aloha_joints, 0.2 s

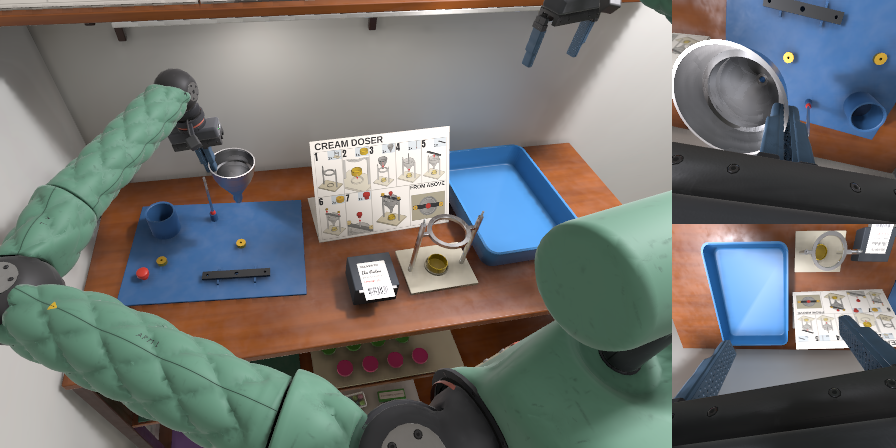R joints 129 66 -92 113 -61 113 -127, 583 -377 600, 0 0 -100, 0 100 0, 110. L joints 99 49 -95 89 104 -88 20, 854 305 306, -5 -15 -99, 33 93 -16, 3. Torso joints 712. Base. Camera 16 380 1004, 59 -30 -75, -41 -91 4
[1.727, 0.861, -1.658, 1.559, 1.820, -1.540, 0.353, 0.03, 2.245, 1.143, -1.613, 1.974, -1.070, 1.968, -2.214, 1.00, 0.712, 0.000, 0.000, 0.000]

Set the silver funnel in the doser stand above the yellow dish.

[1.739, 0.846, -1.646, 1.641, 1.838, -1.541, 0.417, 0.00, 2.241, 1.147, -1.615, 1.980, -1.074, 1.963, -2.214, 1.00, 0.717, 0.000, 0.000, 0.000]
